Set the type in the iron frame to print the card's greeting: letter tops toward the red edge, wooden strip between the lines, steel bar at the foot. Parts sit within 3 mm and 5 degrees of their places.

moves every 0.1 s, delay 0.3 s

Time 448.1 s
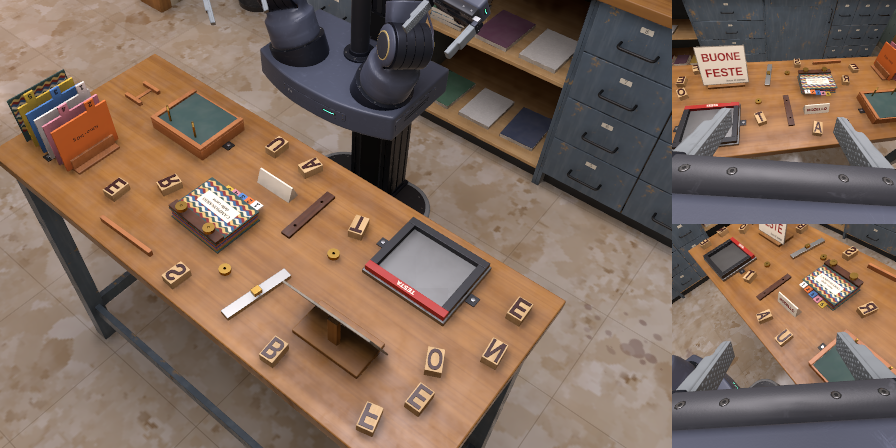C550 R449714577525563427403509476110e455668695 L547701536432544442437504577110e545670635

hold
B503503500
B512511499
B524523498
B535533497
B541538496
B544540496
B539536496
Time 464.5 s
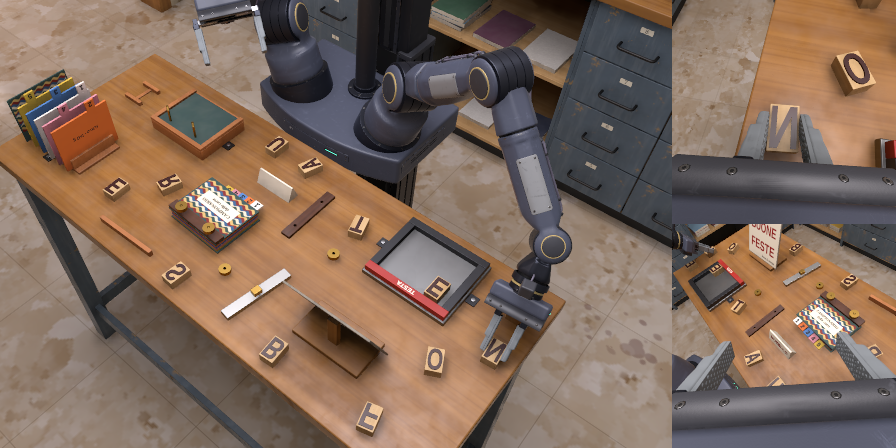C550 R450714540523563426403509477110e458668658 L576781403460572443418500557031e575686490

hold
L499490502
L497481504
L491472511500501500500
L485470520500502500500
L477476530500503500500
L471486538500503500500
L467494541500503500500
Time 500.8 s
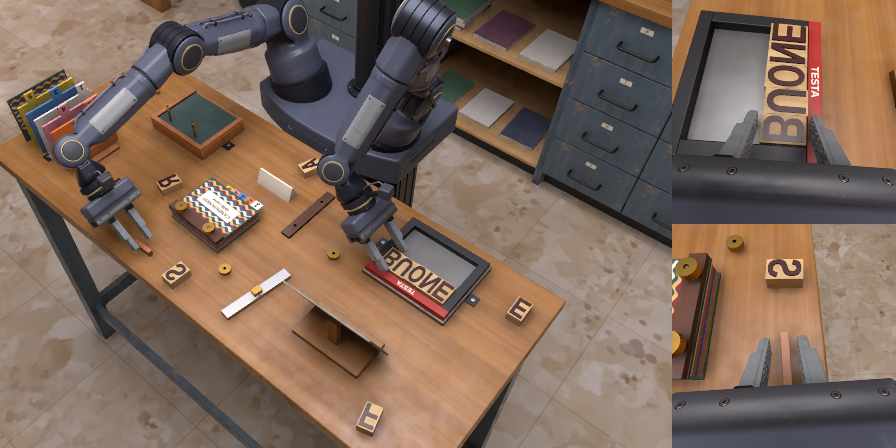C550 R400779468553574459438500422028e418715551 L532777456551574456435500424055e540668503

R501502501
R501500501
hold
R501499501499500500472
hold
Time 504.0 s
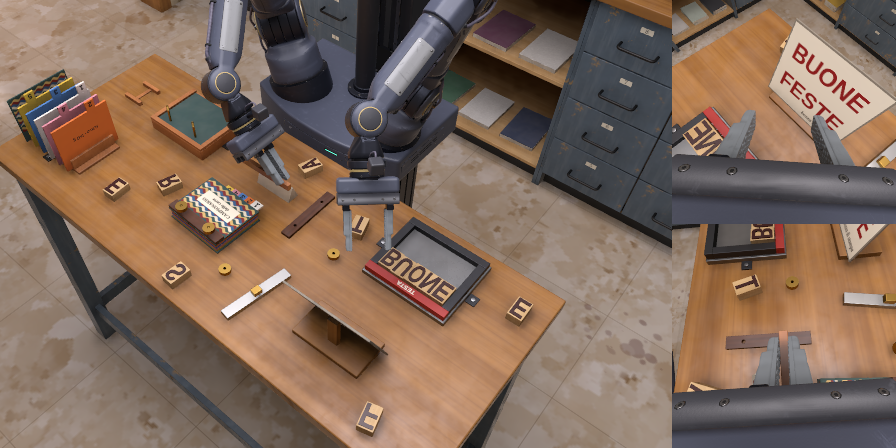C550 R477758494551574456436499423009e454663579 L515741435500572431400499499061e563660525

R505502503 L476488506499520500500
L475493509499519500500
L474495511499520500500
L472498514499520500500
L471500516499518500500
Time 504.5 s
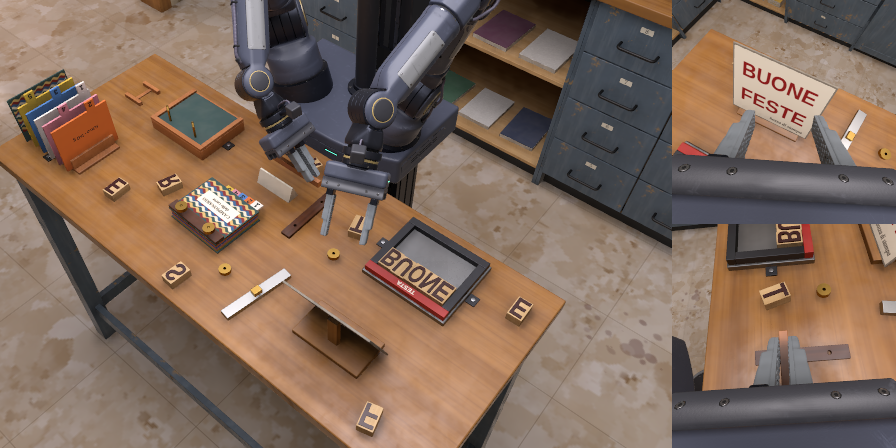C550 R490761499551574456435499424009e458662580 L504733435476571434406499533061e566660527

L475502515500514500500
L481503511500511500500
L490501506
hold
L500499502
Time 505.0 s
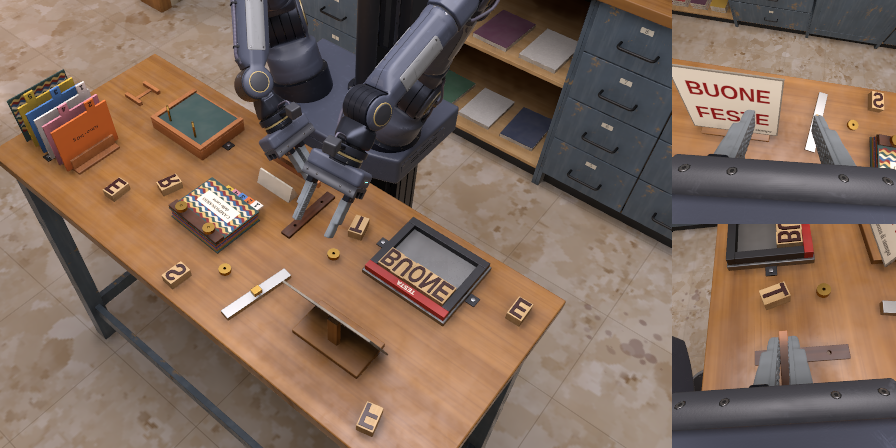C550 R490761499551574456435499424009e457662580 L491732441458571443419500559061e565660526

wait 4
R499499501
hold
hold
hold
B500502500
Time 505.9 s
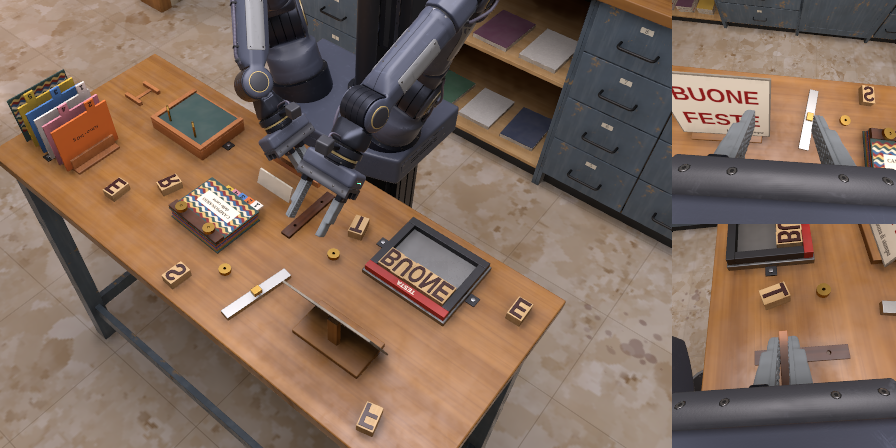C550 R490761498551574456435499424009e457662580 L488733442454571446424500565061e564660526

B499510500
B498520500
B498532500
B497543500
B497551500
B496559500
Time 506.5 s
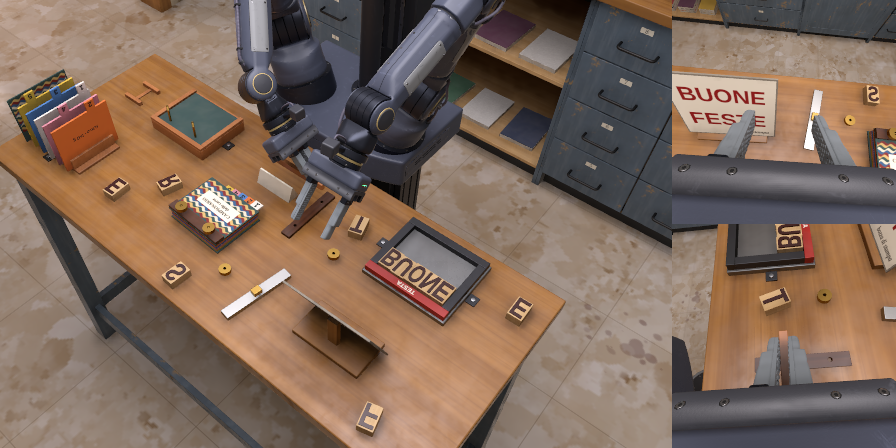C550 R494761496551574456435499424009e460662578 L491733440454571446424500565061e567660524

B496564500
B495568499
B495571499
B495570500
R500499501 B495570500
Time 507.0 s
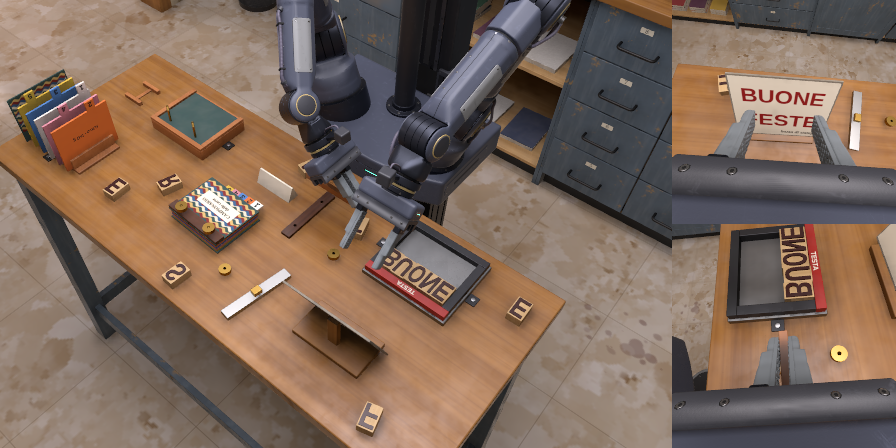C550 R517761478551574456435499424009e482662562 L515733422454571446424500565061e589660508

B496567500
B496560500
B496555500
B497547500
B498536500
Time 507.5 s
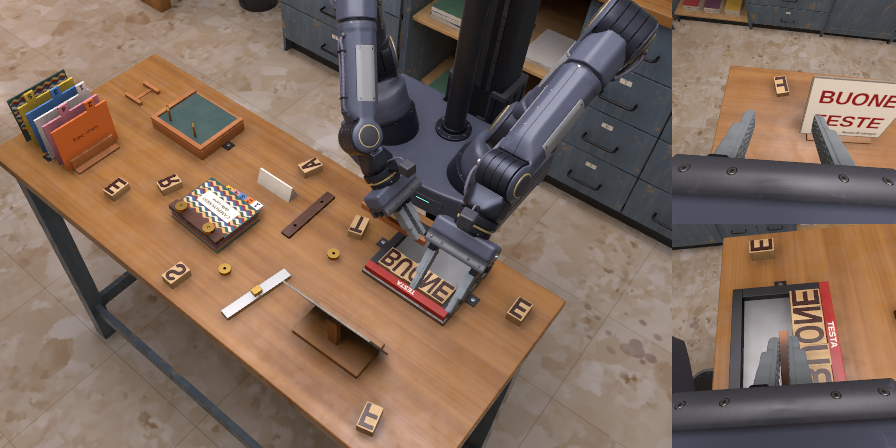C550 R546761457551574456435499424009e511663541 L543733401454571446424500565061e617660486

B498525500
B499514500
hold
hold
hold
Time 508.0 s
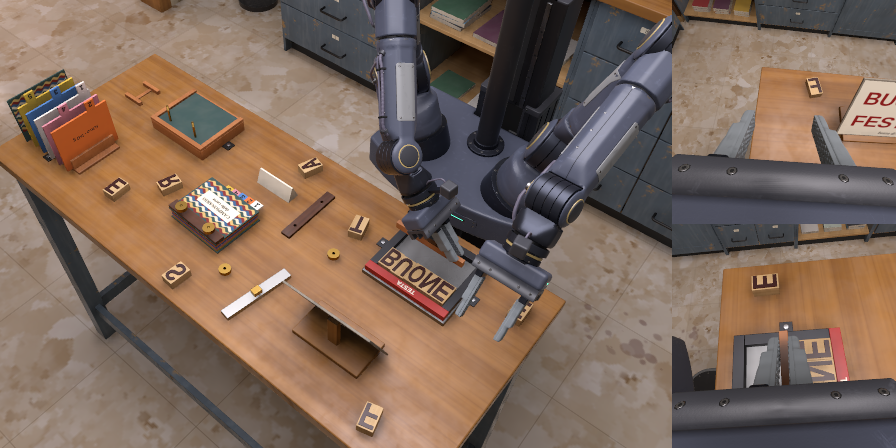C550 R562761445551574456435499424009e528662528 L559733389454571446424500565061e635660473

hold
hold
hold
hold
R500493501
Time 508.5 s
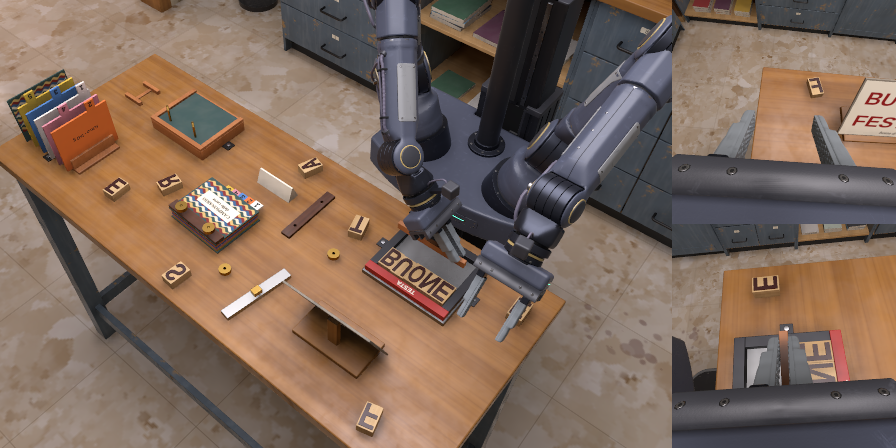C550 R562761445551574456435499424009e529662527 L559733389454571446424500565061e636660472

R500489501
R500493502
R500504502
R500518502
R500529502
R500529503500499499500
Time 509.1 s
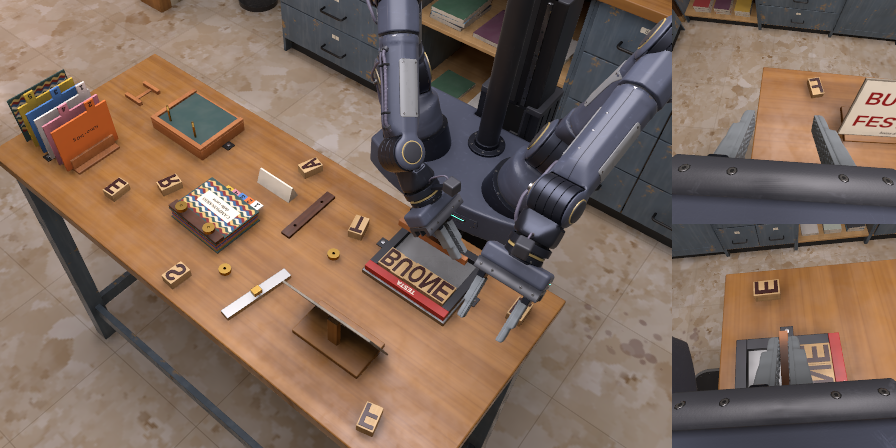C550 R562758445551574456435499424009e530662528 L559733389454571446424500565061e636660472

R500521503
R500511502
hold
hold
hold
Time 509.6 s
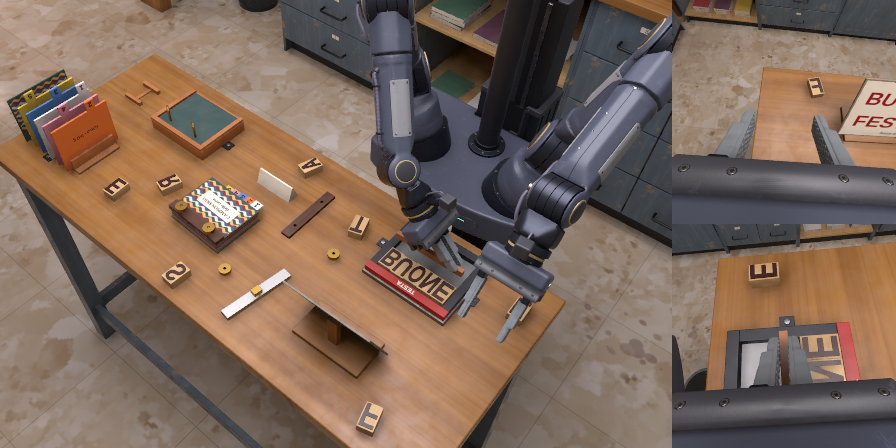C550 R562770445552573457436500423009e525666521 L559733389454571446424500565061e636660472

R500500501500500501500
R500503501501500502500
R500505501502501502500
R500506501502501502500
R500506500
R500506500501500502500
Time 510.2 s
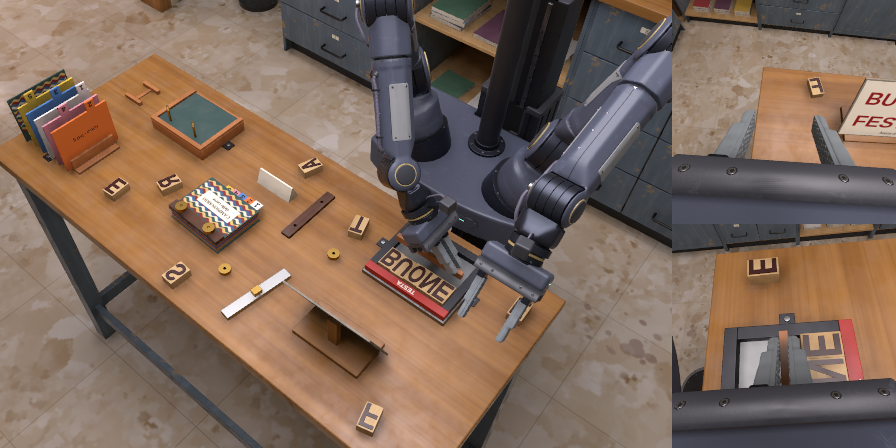C550 R562772445551574457436499423009e526667519 L559733389454571446424500565061e636660472

R500505501
R501505501501500501500
R502504501
R502502499
R502500499499500499500
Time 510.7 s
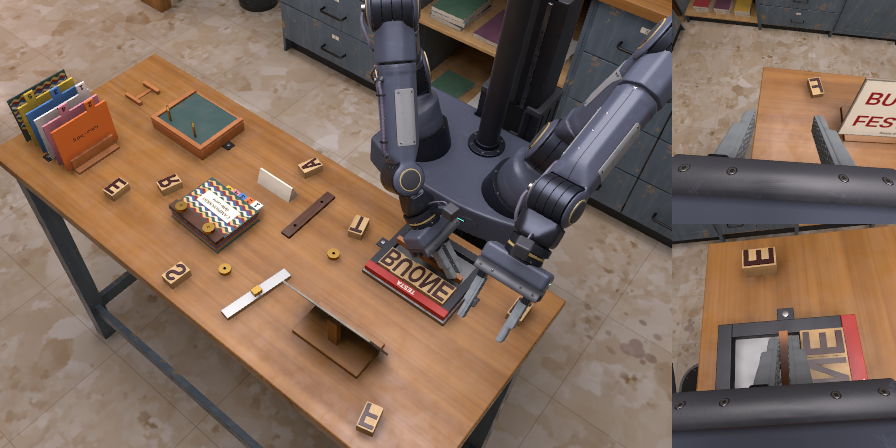C550 R562775445548577458435499424009e528668517 L559733389454571446424500565061e636660472

R501500500498500498500
R501501500497500497500
R500502501497500497500
R500504501
R500505501499500499500
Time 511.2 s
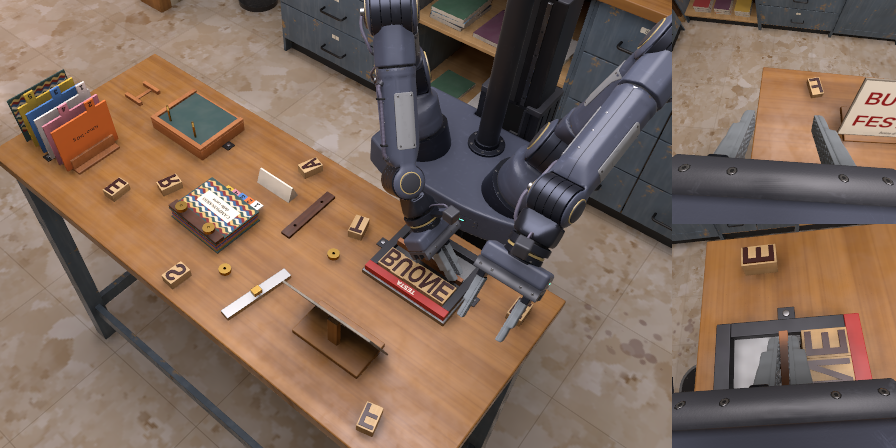C550 R562776445549576458435500424009e527669516 L559733389454571446424500565061e636660472

R500504502
hold
hold
R500500501500500500510
R500500501500500500506
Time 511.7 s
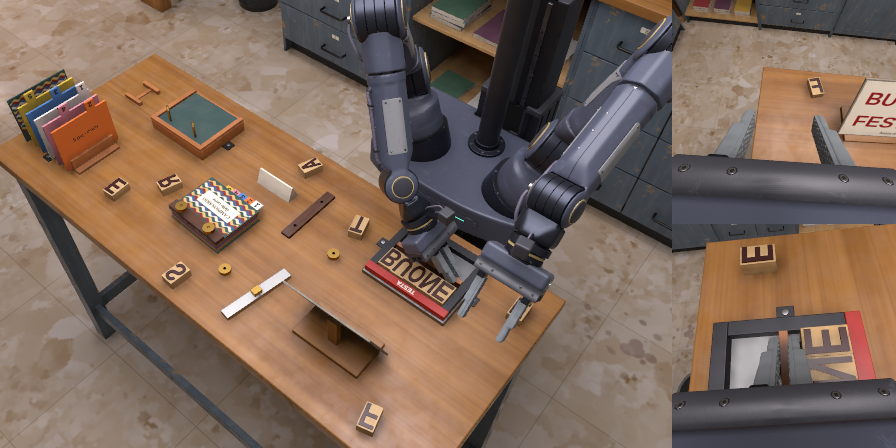C550 R562779445551574456435500424009e521671514 L559733389454571446424500565061e636660472

hold
hold
hold
hold
hold
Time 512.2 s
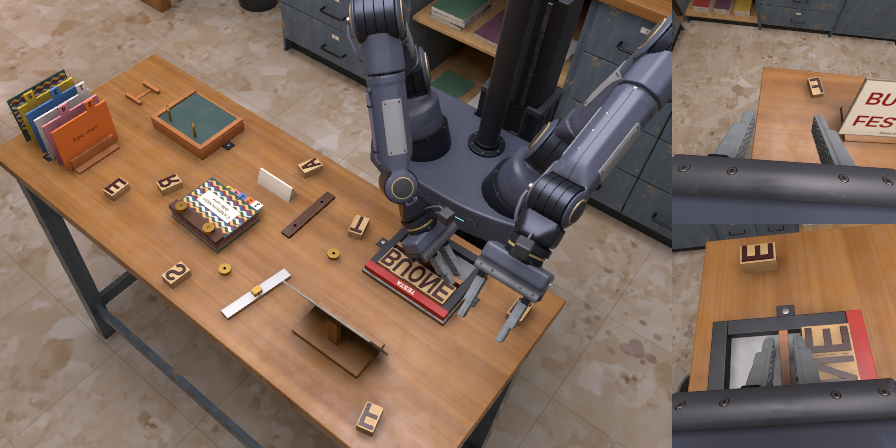C550 R562779445551574456435500424019e521671514 L559733389454571446424500565061e636660472

hold
R500497501 L492505499500503500500
R500494501 L483512497500508500500
R498487502 L472520494500514499500
R494480504500500500507 L465524493500518499500e490515458
R481473510 L464524494500520499500e497522451
R469470516500500500513 L470520496500520500500e505527453
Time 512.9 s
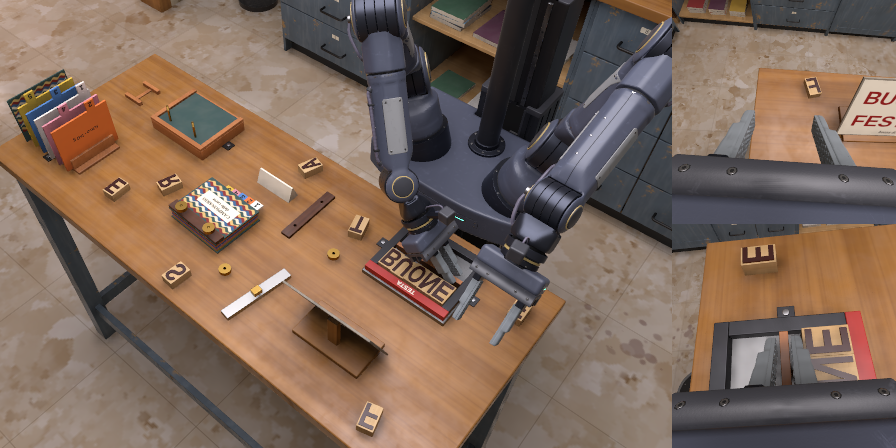C550 R562778445551574456435500424015e522671515 L556735388452571449427500568061e634660469

R460468521 L473514500500521500500e510530457
R458470522500499500507 L478510501500520500500e512533460
R457470521 L479511498499520500500e511539458
R456470521500500500506 L478515494500521499500e507547454
R456470521 L480520487500520499500e502556453
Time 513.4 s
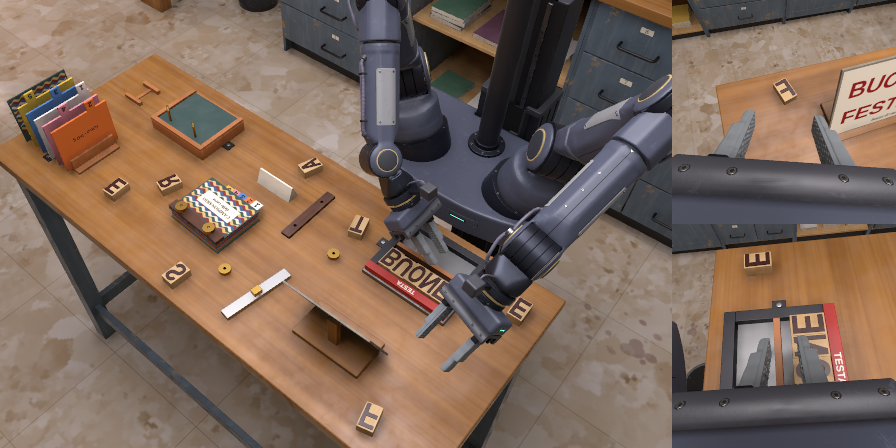C550 R553766449551574456435500424028e522663529 L541746385439572466451500587061e633671447

R455469522500500500505 L484525482500520499500e498565454
R457471521 L487525482500520500500e493565461
R456470522 L488523483500521500500e484560468
R458470521 L487518488500520499500e474546477
R459471521 L487516491500520499500
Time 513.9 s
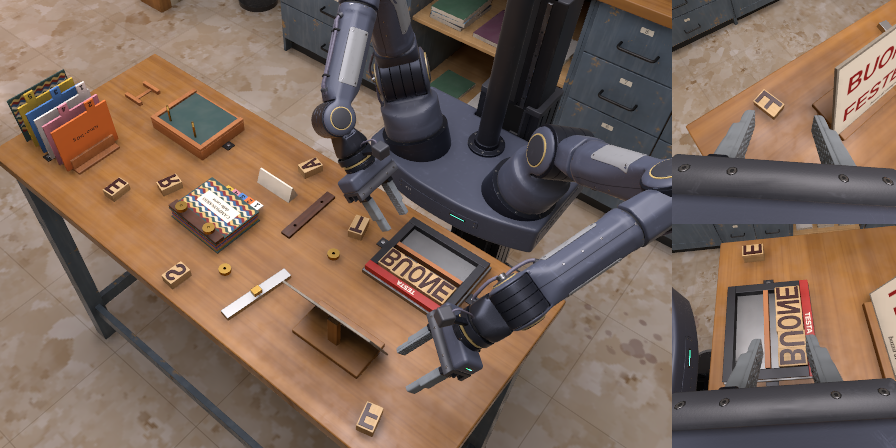C550 R529750461552573456435500424046e518659546 L530756380432573491488501599061e635696425

R467477517 L487513494499520499500
R477484512 L487514494499520499500
R489492506 L486515496500517500500
L487518499500512500500
L487519502500506500500
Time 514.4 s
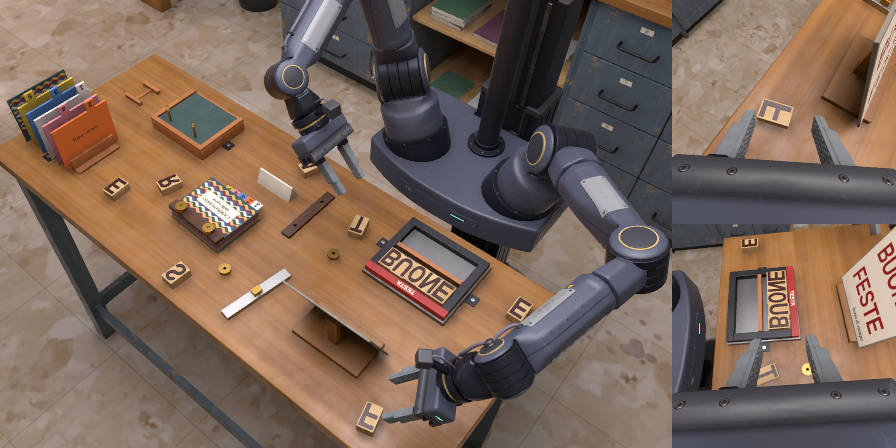C550 R508735471551574456435500424046e516658557 L523766374435574517525500597061e623720413

L488518504
L493511503
hold
hold
hold
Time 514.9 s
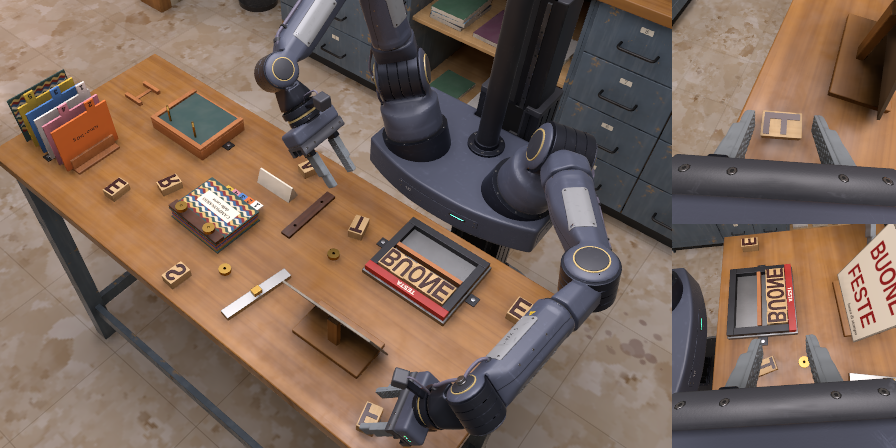C550 R505733472552574456435500424046e515658558 L516775373439574529543500590061e608730412

hold
L500499501
L499501502
L499503502499501499500
L499505502
L499505502
L498505502
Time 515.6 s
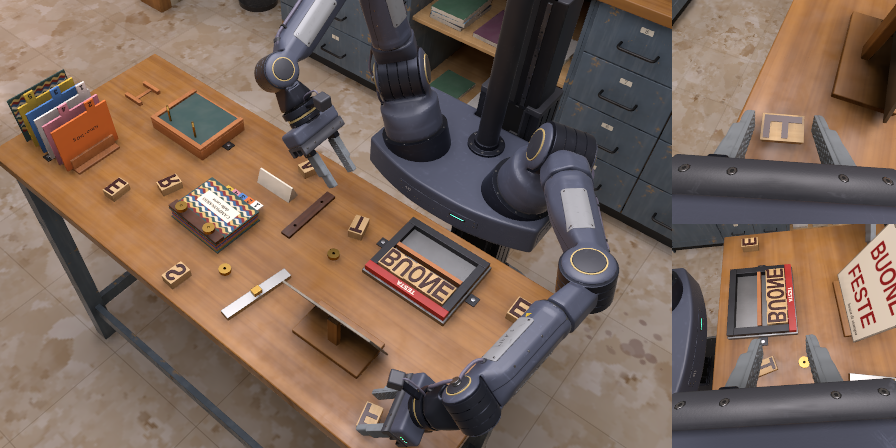C550 R505733472552574456435500424046e515658558 L515777373439574528542500591061e607731412

L499504502
hold
hold
hold
L500499501500500500480
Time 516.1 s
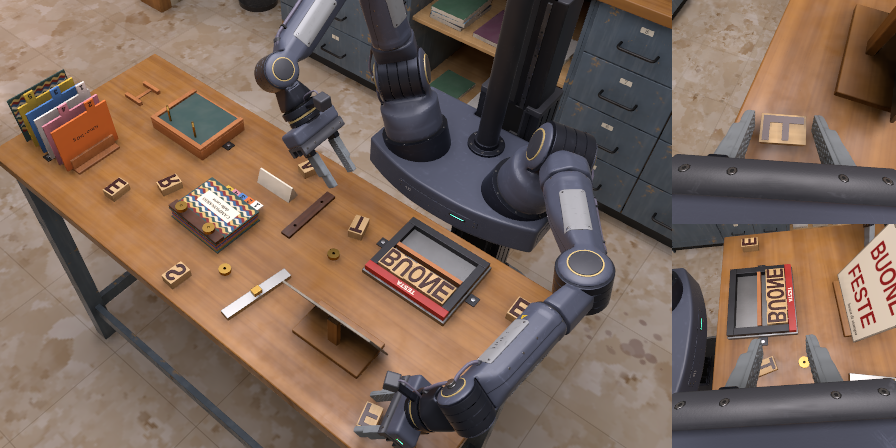C550 R505733472552574456435500424046e515658558 L515779374440575528543500590061e606732412

hold
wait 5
L500499502500500500490
hold
hold
hold
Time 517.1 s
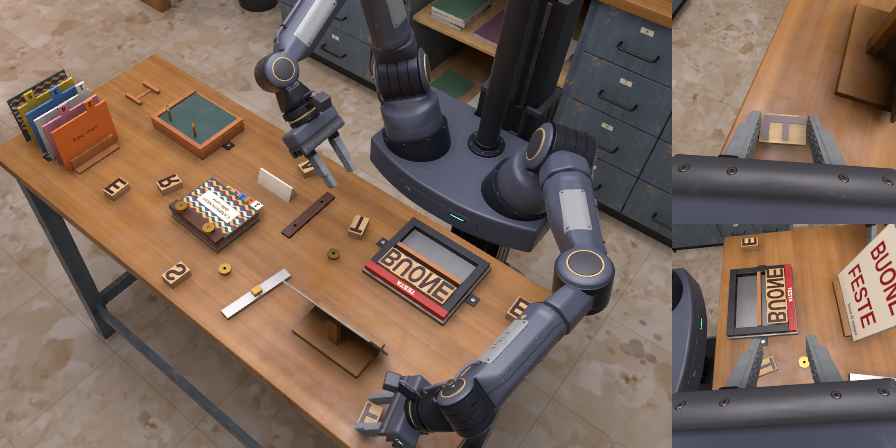C550 R505733472552574456435500424046e515658558 L515780374440575528543500590049e606732412

L501490502
L502480505499500499500
L506473511497501493500
L510473517494502487500
L518477525494503487500
L527483532495504491500
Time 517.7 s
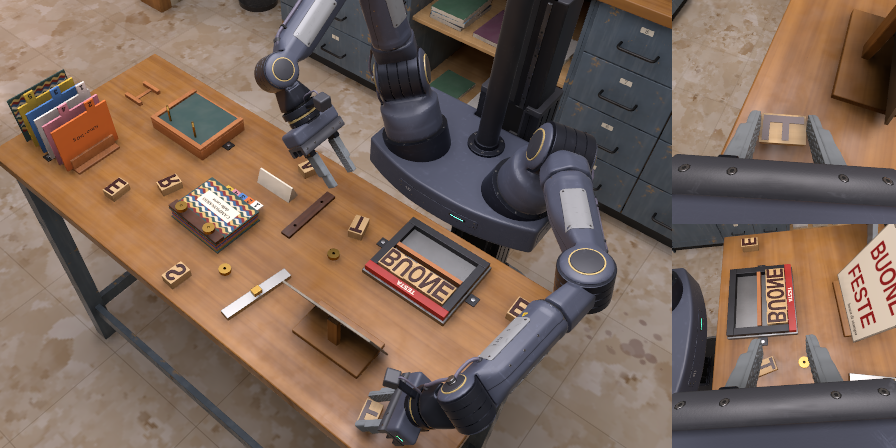C550 R505733472552574456435500424046e515658558 L515776374440575528543500590049e607730412

L538490536497504495500
L542494538499503498500e548474510
L543497539500503498500
L543499540500504498500
L540499543499504498500
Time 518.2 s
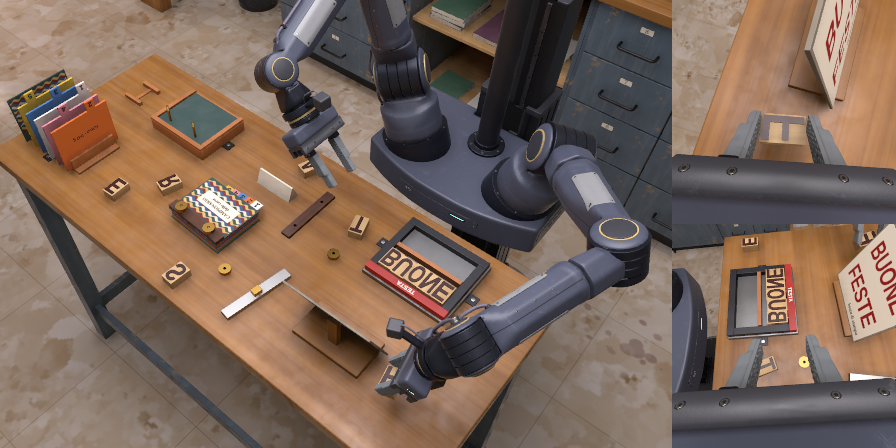C550 R505733472552574456435500424046e515658558 L526767387455586523547501588049e619714415

L537499546499504498500
L529499550500504498500
L521499553500504499500
L511499556501505500500
L503499557502505502500
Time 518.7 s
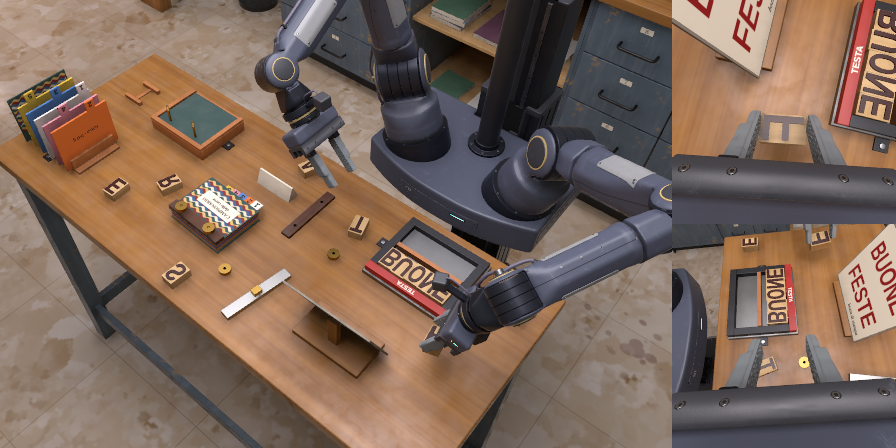C550 R505733472552574456435500424046e515658558 L547766408460588524552501585049e642701424

L494499557502504502500
L487499557502503502500
L483499556501503502500e484487502
L483500555501503502500e480487501
L484502556502504502500e477489499
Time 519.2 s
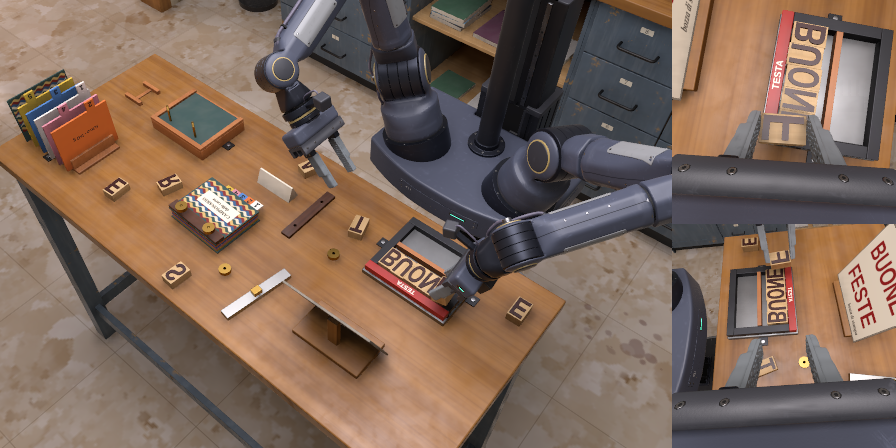C550 R505733472552574456435500424046e515658558 L552766436461588528558500581049e649693432

L487504555503504503500e476493497
L491505544505503506500e489504492
L495504530508502510500e503517488
L498503517508501510500
L500501509507501508500
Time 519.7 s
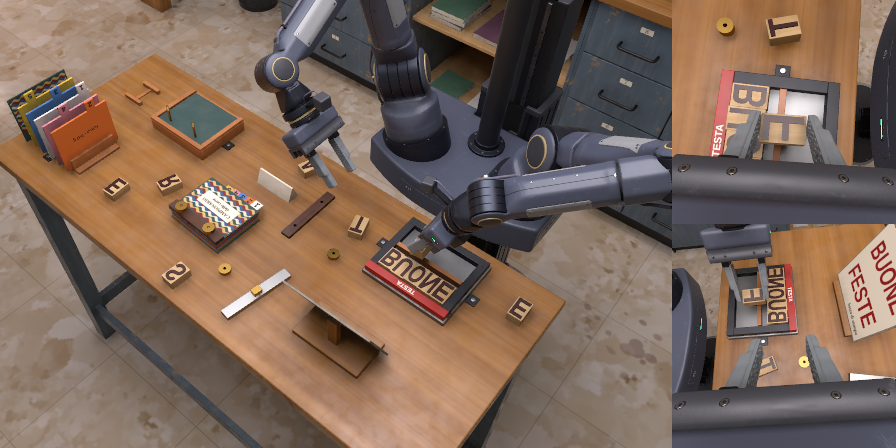C550 R505733472552574456435500424046e515658558 L544767464460585533563500577049e638687432

hold
L500500502501500502500
hold
hold
L500506501
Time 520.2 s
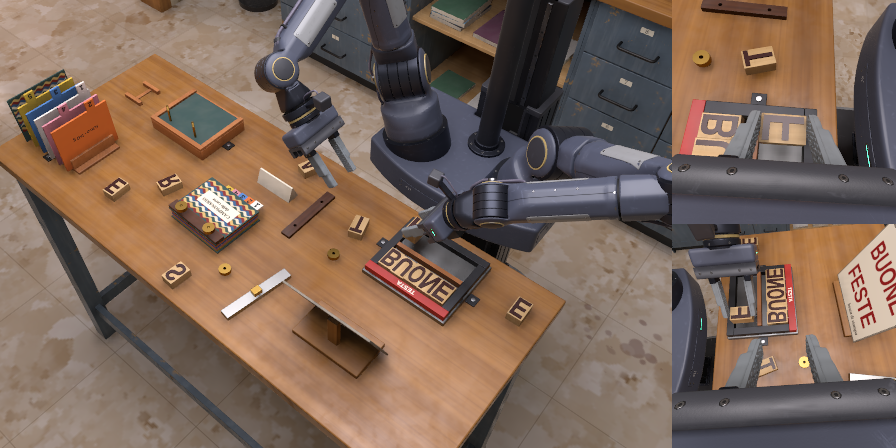C550 R505733472552574456435500424046e515659558 L542769473450575543565500576049e641695427

L500512502
L500515502
L500514501
L501511501
L501507501500500500510
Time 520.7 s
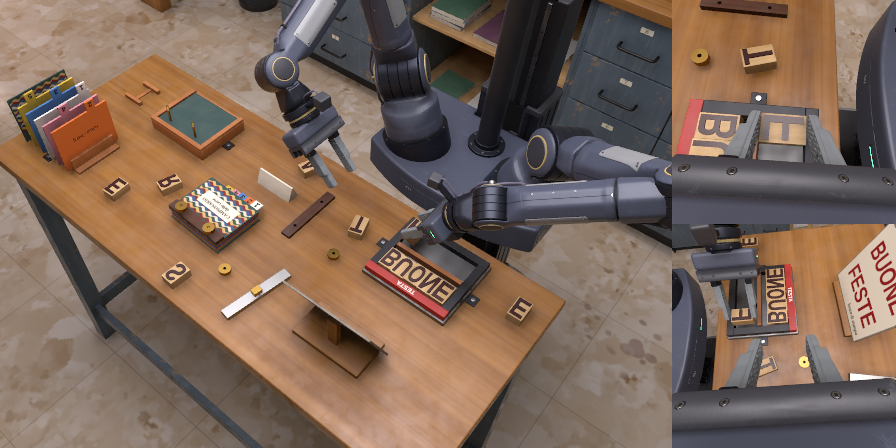C550 R505733472552574456435500424046e515659558 L542771473450575543565500576049e640696427

L501503501500501500506
hold
hold
hold
hold
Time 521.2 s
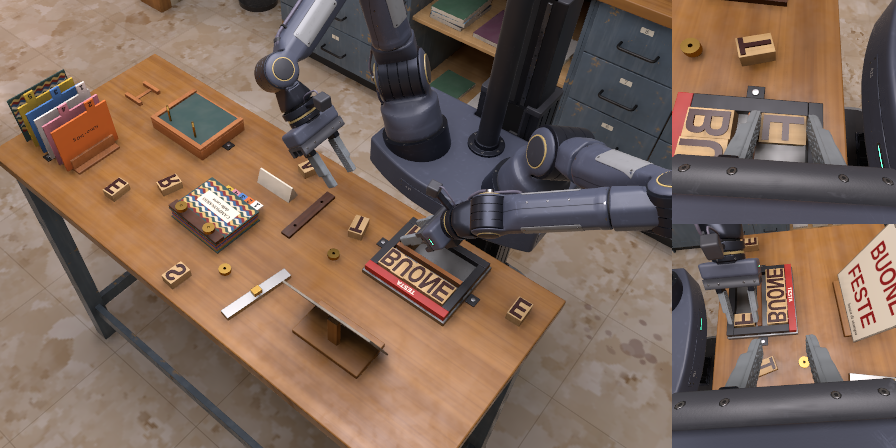C550 R505733472552574456435500424046e515659558 L542776473450575543565500576049e638698425

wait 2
L500498501
L500495500
L500488498
L500481494
L500474482
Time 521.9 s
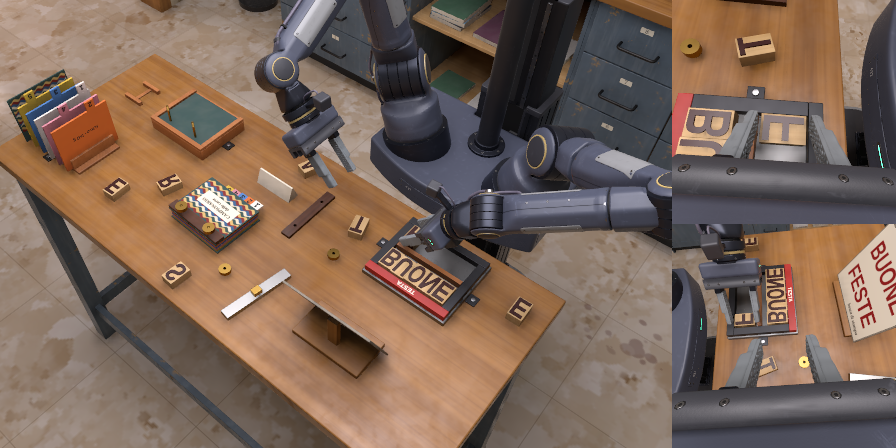C550 R505733472552574456435500424046e515659558 L542776473450575544566500575055e638698424

L499471469500500500497
L499470460e519514499
L499470456e515522494
L499471455e510520493
L499472455
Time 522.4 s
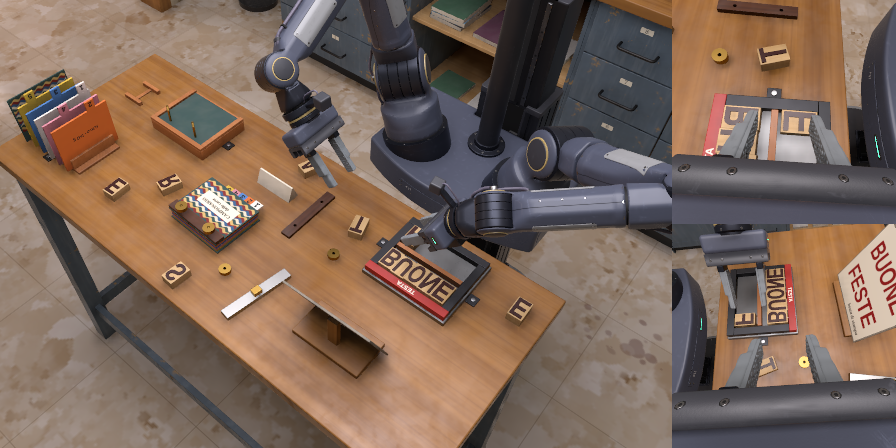C550 R505733472552574456435500424046e515659558 L542766466450575543566500576055e644698426

L498472455500500500496
L498472456500500500494e494513492
L498472456e491513491
L499472456e488505493
L499471457e484499494
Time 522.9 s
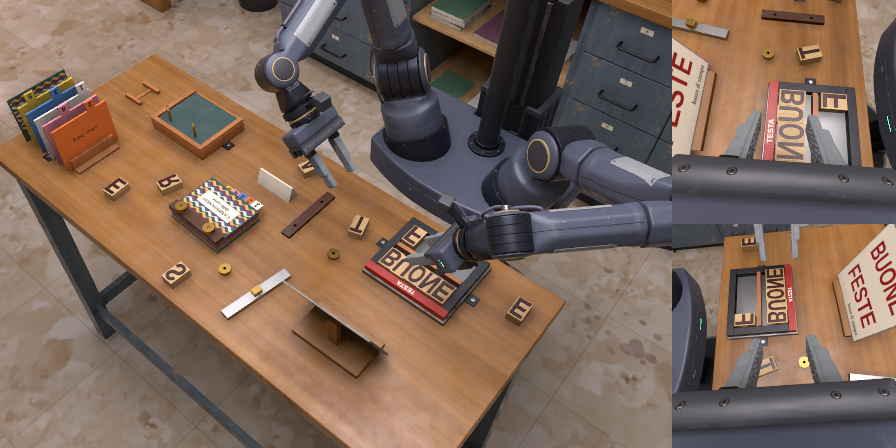C550 R505733472552574456435500424046e515658557 L541750440450575544566500575046e648706424

L499473459
L499479467
L499485478
L499492489499499500500
hold
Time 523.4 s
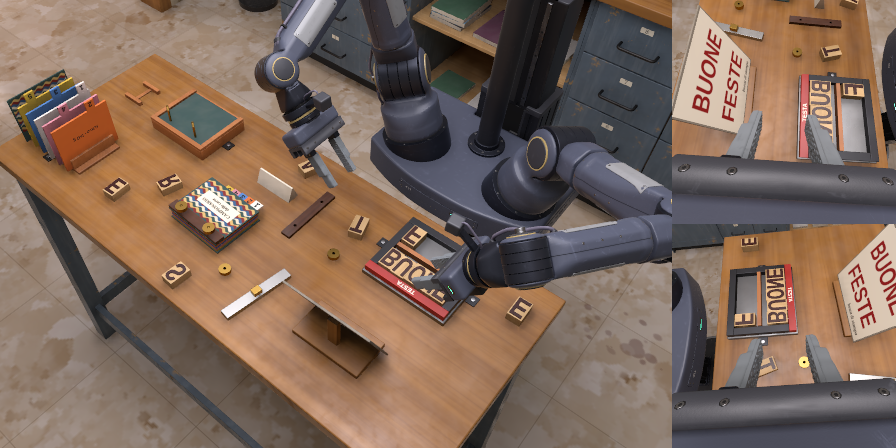C550 R505733472552574456435500424046e515658558 L540736417450575544566500575046e642709420

L500499501
hold
B499499501
B494496510
B484488527
B472479545
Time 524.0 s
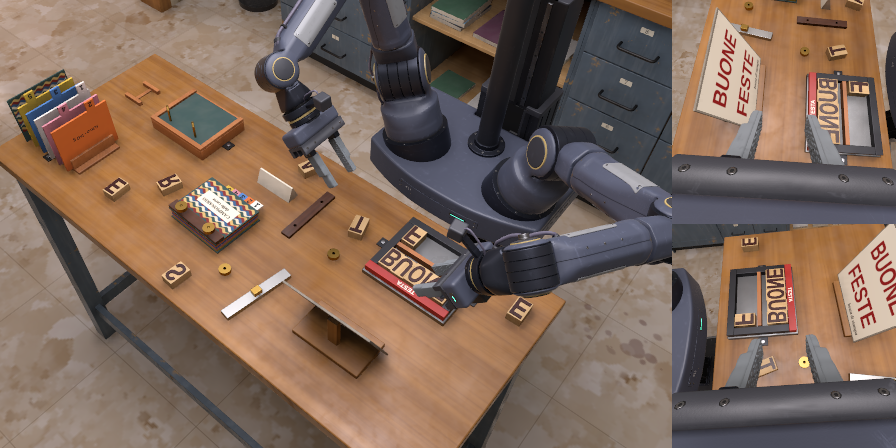C550 R505733472552574456435500424046e515658558 L540733413450575543565500576046e638708420

B464473558
B461471563
B462470564
B468475553
B476482540
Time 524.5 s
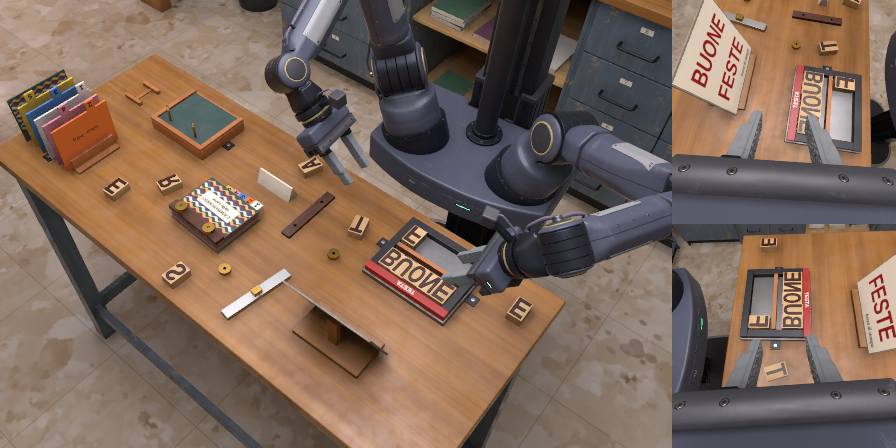C550 R514733476556574462444500417046e515658562 L555733421445575537556500583046e652708438

B488492519
hold
hold
hold
hold
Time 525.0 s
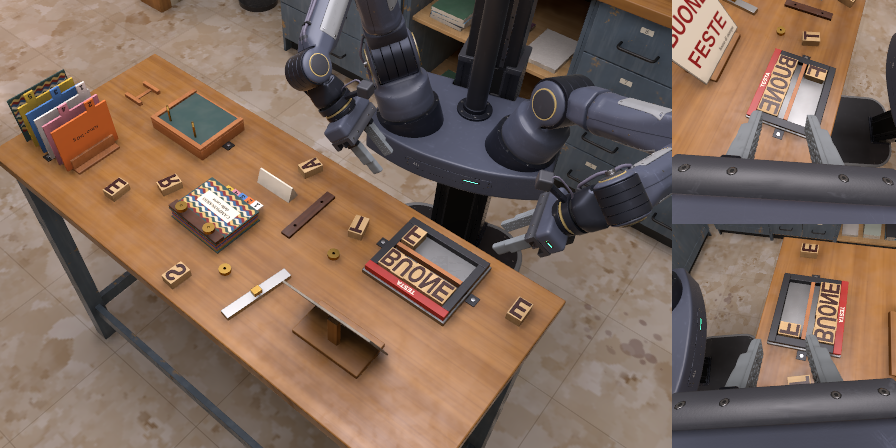C550 R526733483562574472459499409046e512658567 L575733435440575527542500591046e668708468

hold
hold
hold
R491502503500503500500
R480505505500507500500
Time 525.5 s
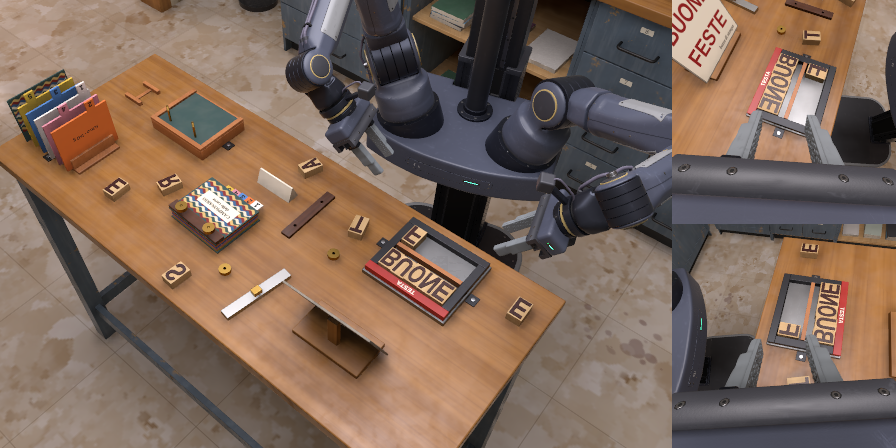C550 R526733482562574472459500409046e512658567 L575733435440575528542500591046e668708468

R465508507500512500500
R455511509499516500500
R448513510499519500500
R446513511500519500500
R445513511500519500500
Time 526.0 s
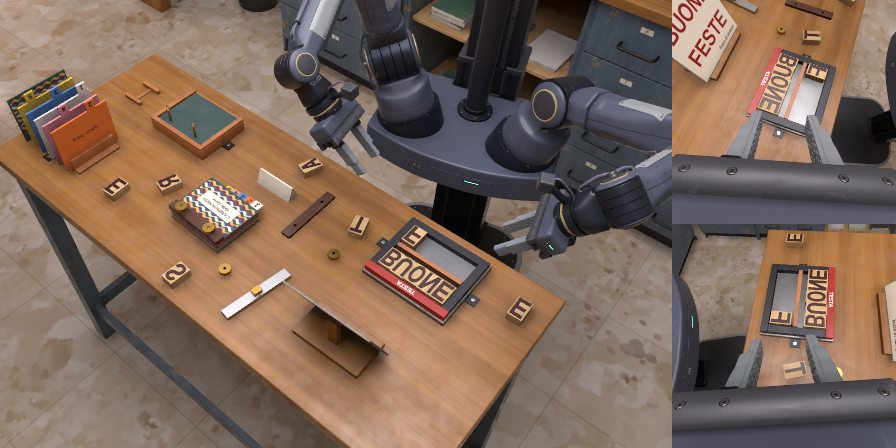C550 R518735484559574466451500413046e511659569 L575733435440575528542500591046e668708468

R445514511500519500500
R447514511500519500500
R447513510500519500500
R447513510499519501500
R446513511499520501500
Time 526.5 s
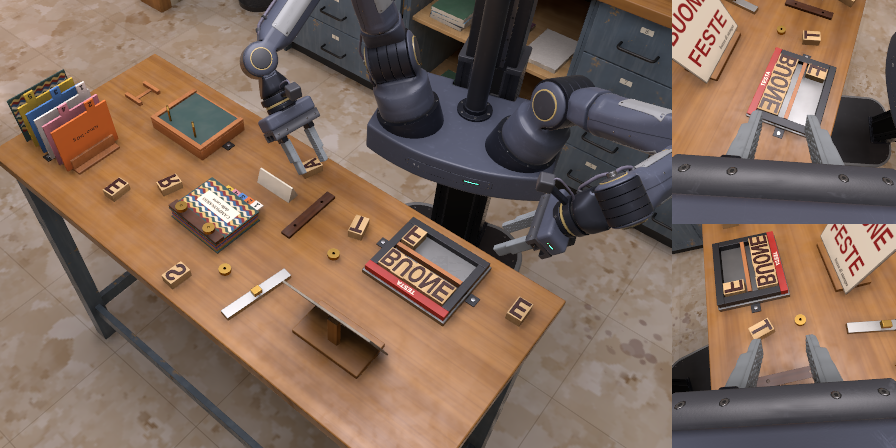C550 R488743489543573447422500437046e508659571 L575733435440575528542500591046e668708468

R445514512500520500500
R446513512500519500500
R445513512500519500500e487509480
R446513512500519500500
R446513512500519501500
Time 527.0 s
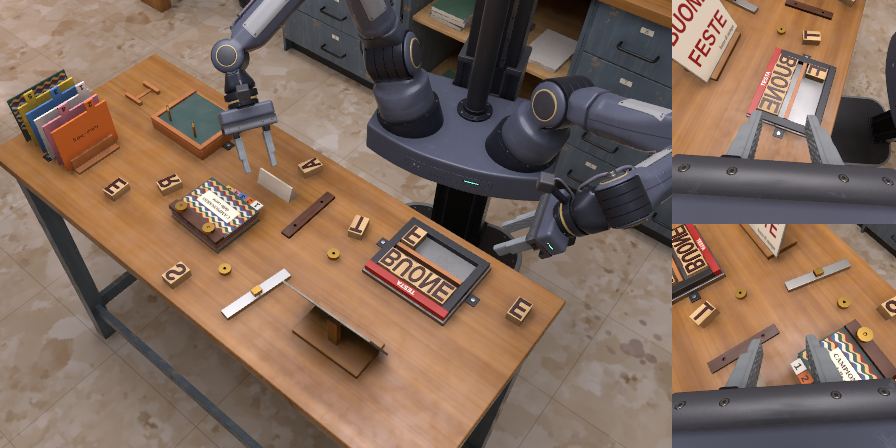C550 R460750495523573435406500467046e503662567 L575733435440575528542500591046e668708468

R445514513499520501500
R446513513499520500500
R446513513500519500500
R445513513500519500500
R445513513500520501500
